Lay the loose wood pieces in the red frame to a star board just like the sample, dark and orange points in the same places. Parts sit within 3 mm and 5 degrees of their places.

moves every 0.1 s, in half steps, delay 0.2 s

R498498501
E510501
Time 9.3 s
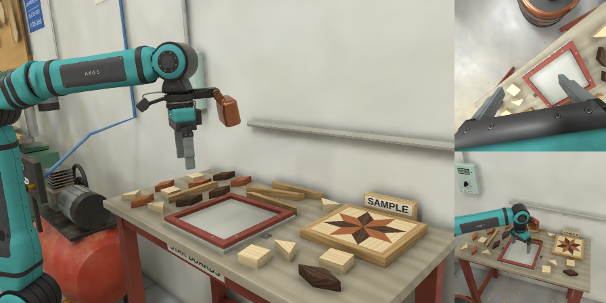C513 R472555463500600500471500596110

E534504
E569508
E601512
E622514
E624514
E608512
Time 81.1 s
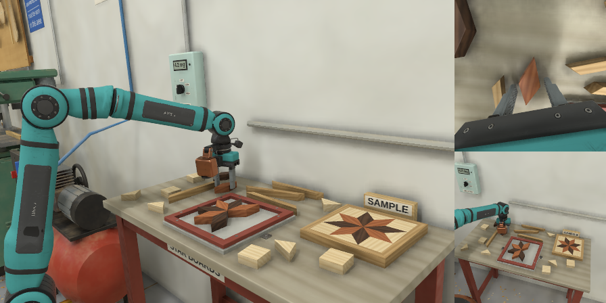C513 R491608570500600500585500447055

R499496498500500500490
R499496498500500500490
R499496498500500500490
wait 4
R498492501
R497482499
R499460498
R498440494500498500500
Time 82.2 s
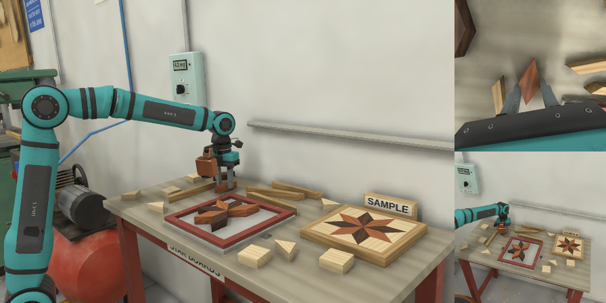C513 R491608570500600500585500447037

R502428477500490500500
R503430456500480500500
R506446421500466500500
R509466394500456500500
R511484378500448500500
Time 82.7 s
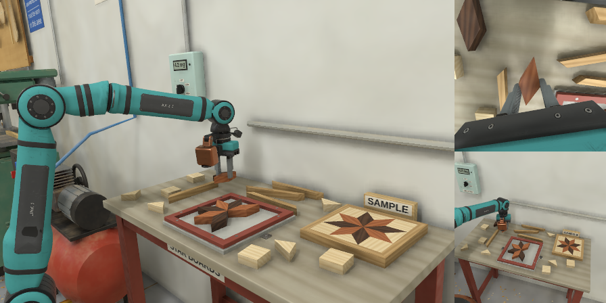C513 R491596567500600500587500451037

R512494372500444500500
R513498370499442498500
R511498368498442498500
R511498367498442498500
R512498367498442500500
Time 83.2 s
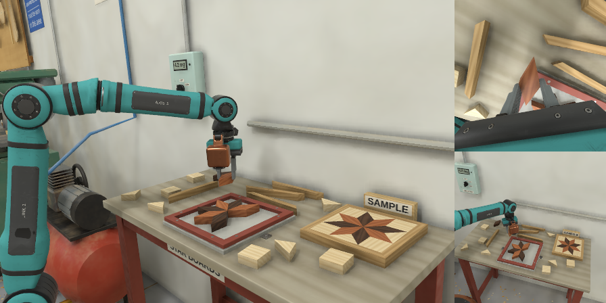C513 R494592542499600501599501487037

R512498368498442500500
R512498368498444500500
R511502369498444498500
R511506371499444497500
R511514379498446499500
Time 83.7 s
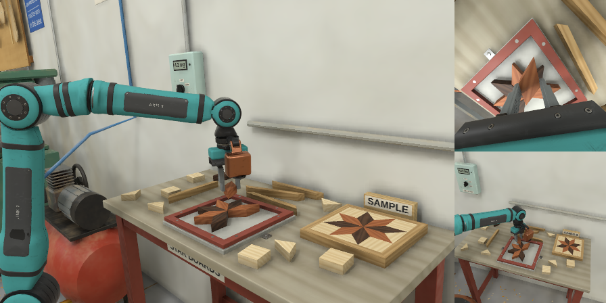C513 R497592514499600500595500530037

R509518395498454499500
R506520423498466499500
R503514455498480499500
R499506482
R500500494
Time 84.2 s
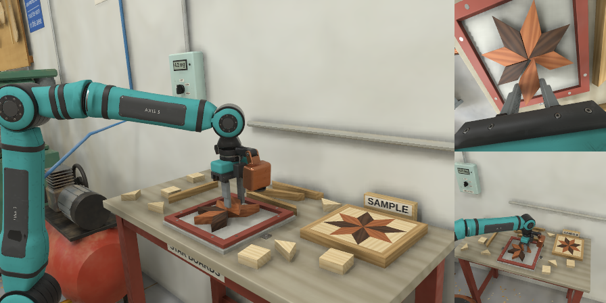C513 R500595489500600501578500563037

hold
R497498500500500500500
hold
hold
hold
R497496503
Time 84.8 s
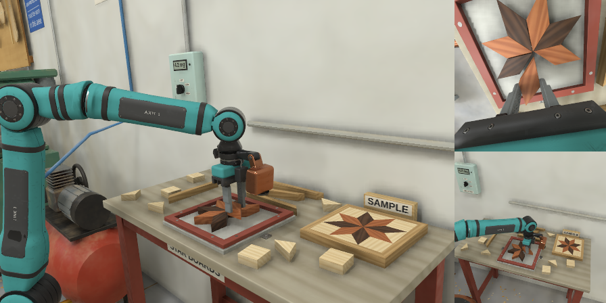C513 R500596487500600500575500566037

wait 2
R497510503
R499524504
R499536504
R497536503
R495528503
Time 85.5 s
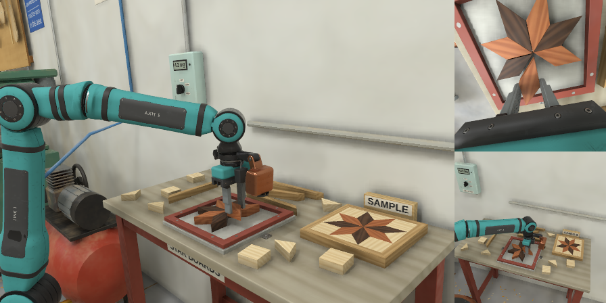C513 R500598487500600500575500566037

R495518503
R495508506
R493504505
R493500505
hold
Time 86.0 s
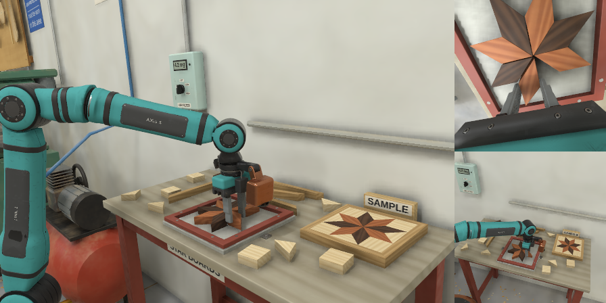C513 R499604488500600500575500566037

hold
hold
R499498502500500500511
hold
hold
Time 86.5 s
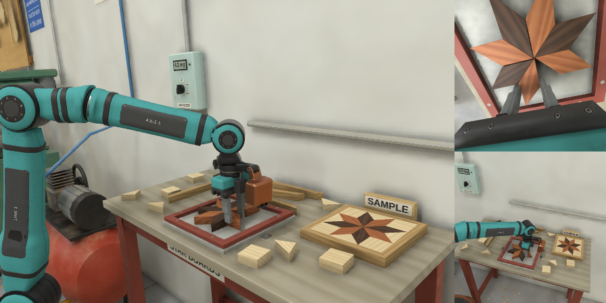C513 R499605488500600500575500566037

hold
R497496500
R497490500
R497480503500498500500
R497460516500496497500
R495444536500492494500
R490444569501484490500
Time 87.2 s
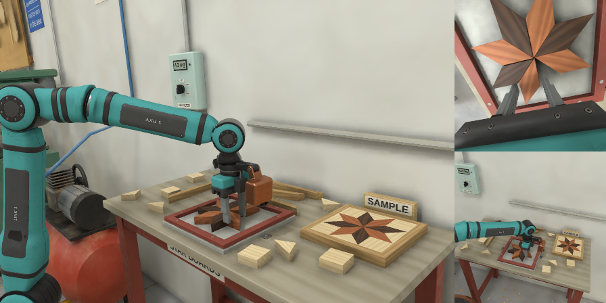C513 R499604488500600500575500566048

R486456598501478484503
R482476621501472482500
R482488631500472480500
R482496634498470480500
R483498635498470478500
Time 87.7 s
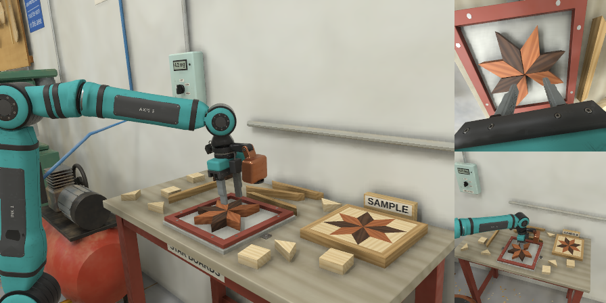C513 R497594503508600500566495575051

R483496635499470478500
R481496635497470478500
R482496634497470479500
R481498635495470478500
R481498635494470478500
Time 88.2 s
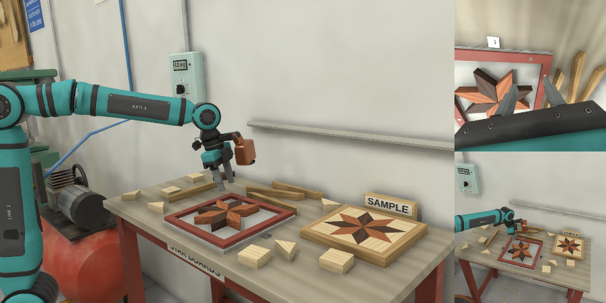C513 R494594532523597502546488588051

R482496635493472479500
R482496636493472479500
R482496635492472480500
R481498635490472478500
R481498635491472477500
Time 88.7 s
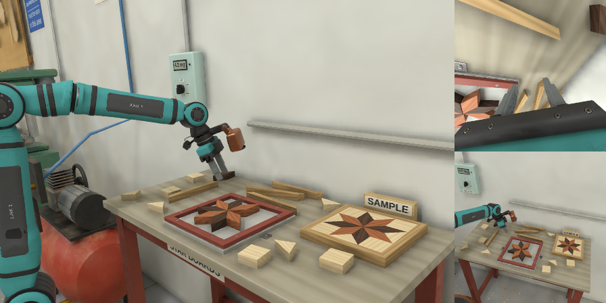C513 R490593561537593503524488596051

R483506634490472477500
R483514633490472479500
R484526623489474481500
R484532610490478482500
R488530580492484486500
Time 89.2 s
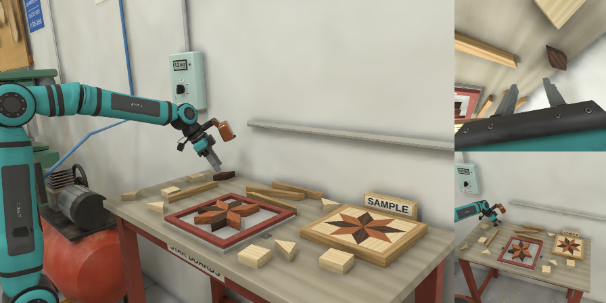C513 R486594590551586504502494600051

R491520550
R496508520498496496500
hold
hold
hold
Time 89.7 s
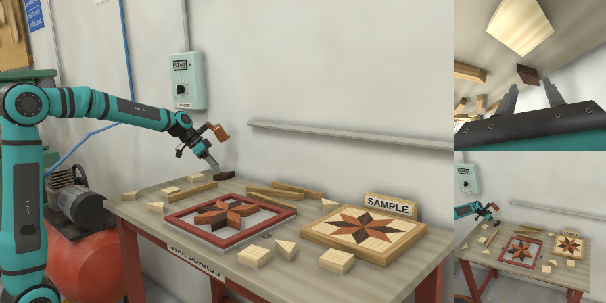C513 R484600607558581505491500600051

hold
hold
R501498494
hold
hold
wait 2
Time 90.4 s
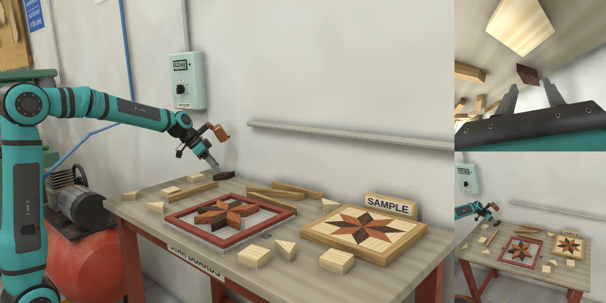C513 R484600607558581505491500600051

R506508499
R514520499
R522532500
R524536500
R520528500
R514520497
hold
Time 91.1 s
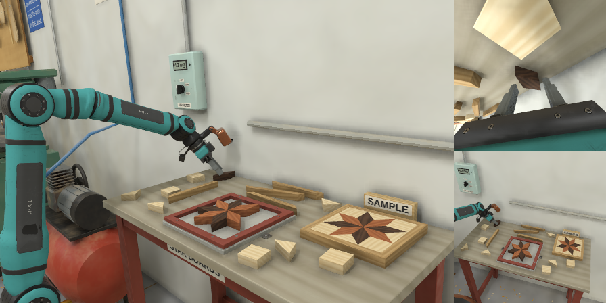C513 R488605607558581505491500600051

R502500498502500500460
R500498498502500500460
R500498498502500500461
hold
R498498498
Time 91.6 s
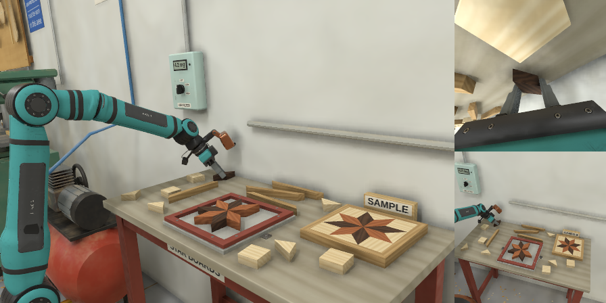C513 R490608607558581506491500600037

R495496493
R487494489
R474492475
R461490466
R454492458
R450494455
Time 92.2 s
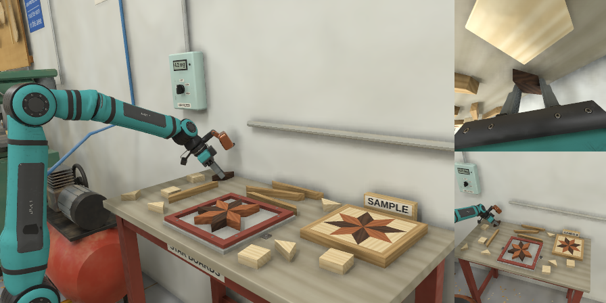C513 R488607606558581506491499600037

R452496455
R454498457
R463500466
R474500475
R485502487
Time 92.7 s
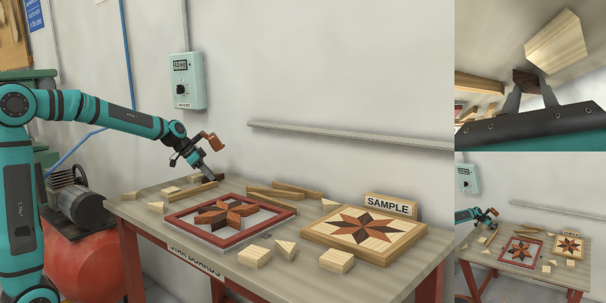C513 R478607597558581506490499600037

R495502493
hold
R498500498500500500514
R498498498
hold
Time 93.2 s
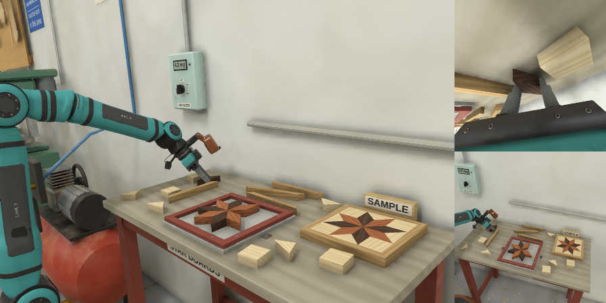C513 R475608594558581506491499600037

hold
hold
R498496498499500510500
R498496498498500524500
R500494498494502544500
R500494500495500558500
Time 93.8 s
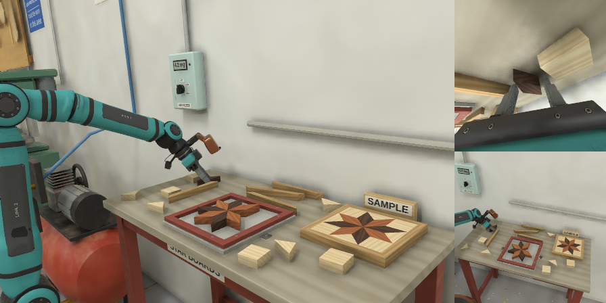C513 R475608594556583506491500600051

R500492500494500566500
R498492500494500568500
R498492500495500560500
R498494500496500546500
R498494498498500528500
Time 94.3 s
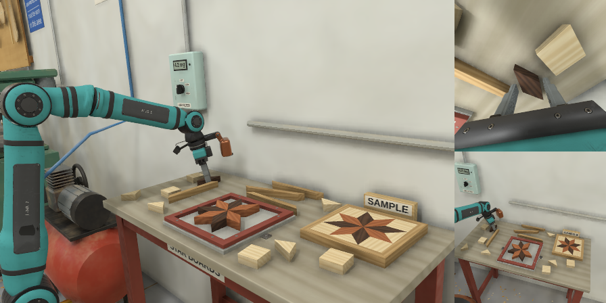C513 R475607594516599501491500600051

R498494498499500512460
R498496498500500504460
R498498498500500500460
hold
hold
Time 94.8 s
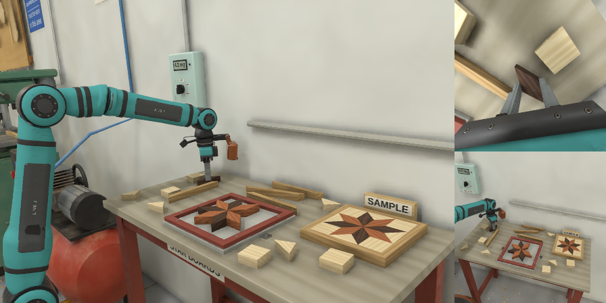C513 R475606594500600500491500600037

hold
R500494498
R500488498
R500474498
R498460498
R497452494
R495454486
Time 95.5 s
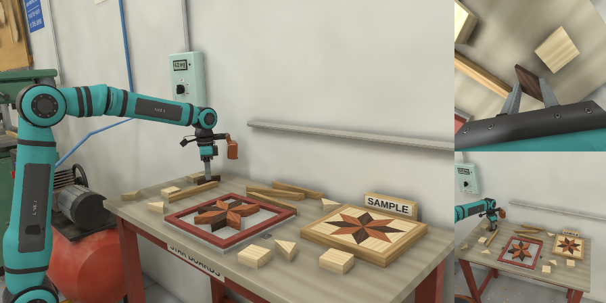C513 R475605594500600500491500600037

R488468459
R482480430
R473488393
R469488367500502500500
R469478351500508500500
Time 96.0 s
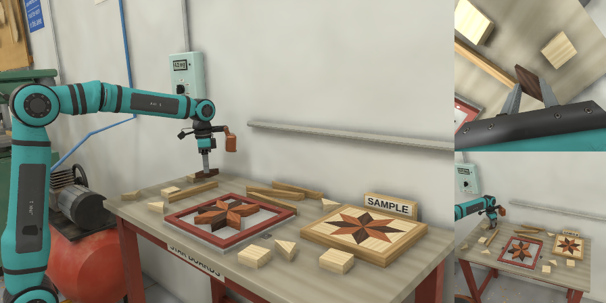C513 R473597589500600500491500600037

R475468347498514500500
R483466352498522500500
R489470357498526500500
R496480366498530500500
R503488372498532500500
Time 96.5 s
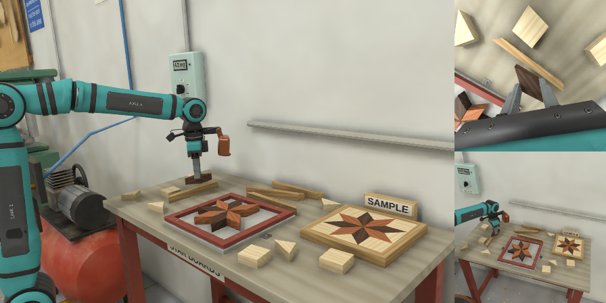C513 R468593559500600501498499600037

R514494379498534500500
R520498385498534500500
R528498392498534500500
R534498398498534500500
R542498405498534501500
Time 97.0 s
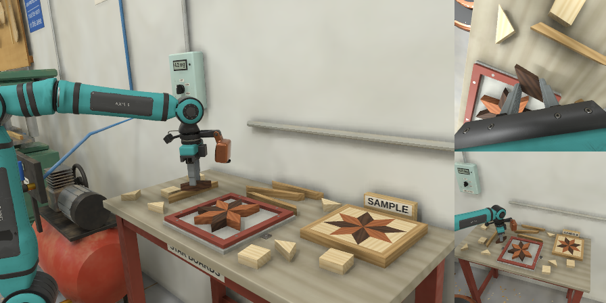C513 R469590531500600501522499598037

R550498411497534499500
R559498421497532499500
R565498426497532499500
R574498435500534500500
R581500440500534500500
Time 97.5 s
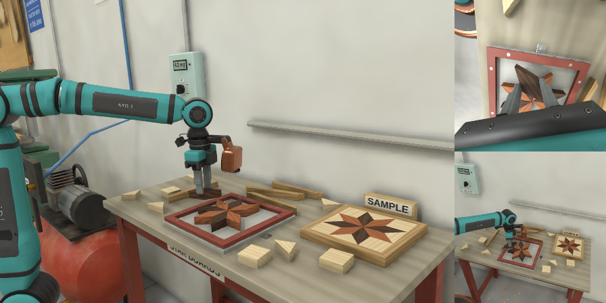C513 R478590511500600500546500589037

R587504446500534500500
R589510455497532500500
R582516465499528498500
R572518476499522499500
R550514485499514499500
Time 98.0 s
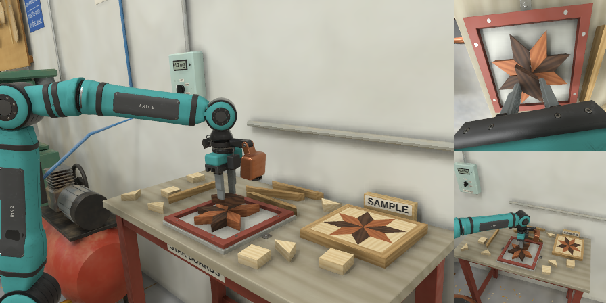C513 R496591498499600501567500575037

R528508491499510499500
R510502498
hold
hold
hold
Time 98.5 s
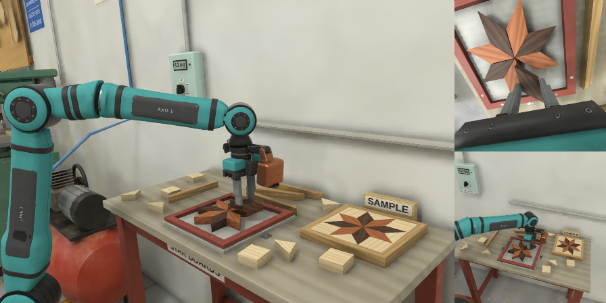C513 R507595494500600500575500566037

hold
R497496503
R498496506
hold
R497498503
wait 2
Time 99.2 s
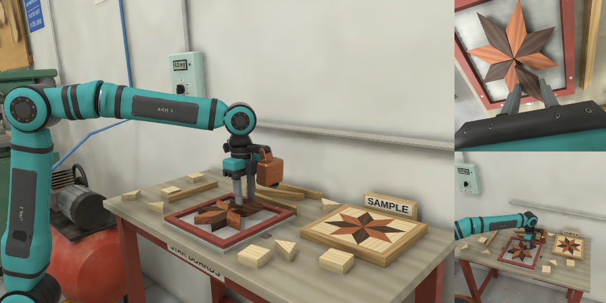C513 R507594495500600500575500566037

hold
R497508500
R497520500
R497530500
R497532500
R495526503
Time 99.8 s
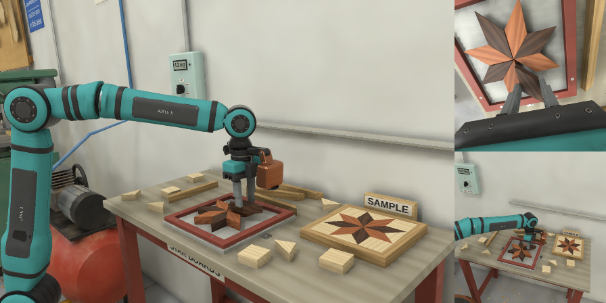C513 R507597495500600500575500566037

R490518505
R488508508
R486502507
hold
hold
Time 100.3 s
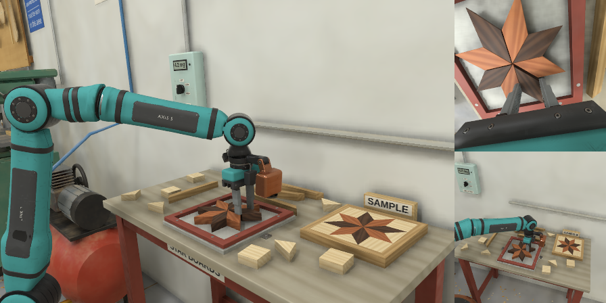C513 R506602495500600500575500566037

hold
R497496500500500500511
hold
hold
hold
hold
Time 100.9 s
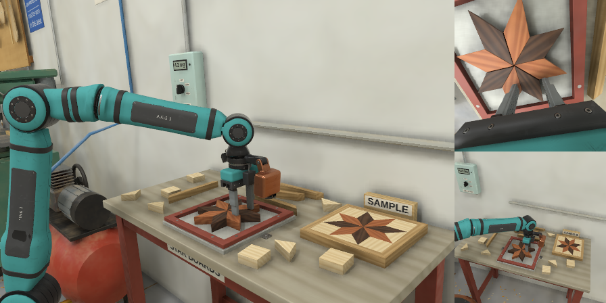C513 R505602496500600500575500566048

R498492496
R501484487500498500500
R502468462500496500500
R502456435500494500523
R505458405500492500500
R506470386500490500500
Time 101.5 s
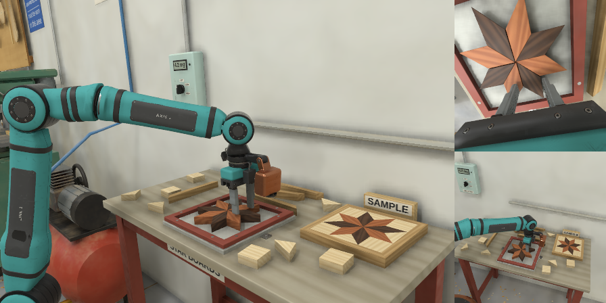C513 R505600493500600500574500567048

R509486377500490500500
R508494374500490500500
R507500374500490500500
R507504376499490499500
R506510384499490499500
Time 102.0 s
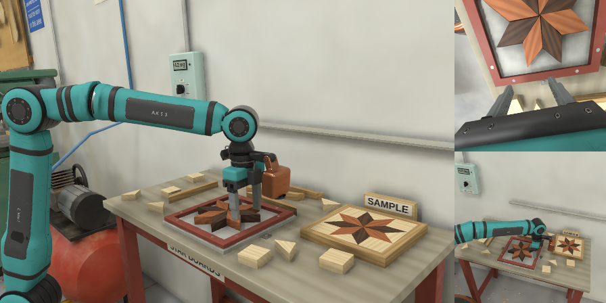C513 R507594470500600501570500572071

R505518398497492500500
R503518428499494501500
R502512456
R499504483499498498500
R499500496
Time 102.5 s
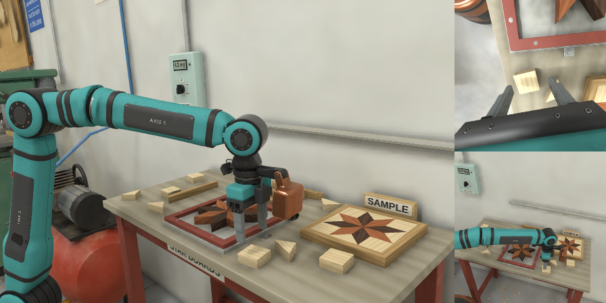C513 R509597446500600501565500576071

hold
hold
R498510501
R497522503
R497534503
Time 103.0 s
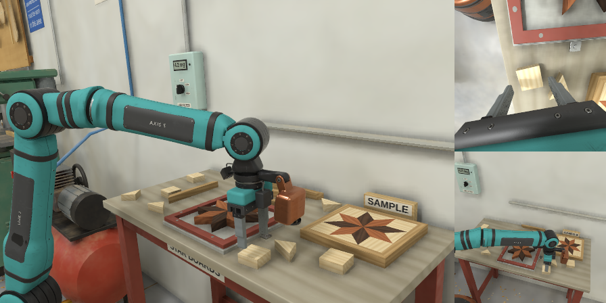C513 R509598443500600500564500577071

R497534503
R498528501
R498520501
hold
hold
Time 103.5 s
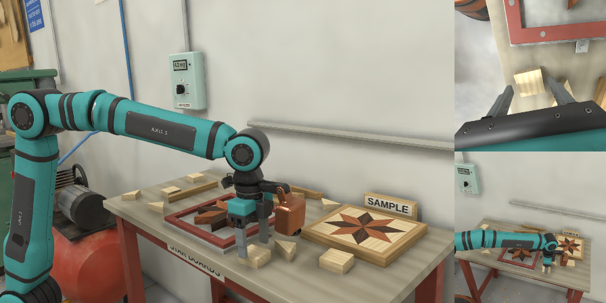C513 R509605443500600500564500577071

hold
R496496501500500500460
R497498500500500500460
R497498500500500500460
R498498501500500500490
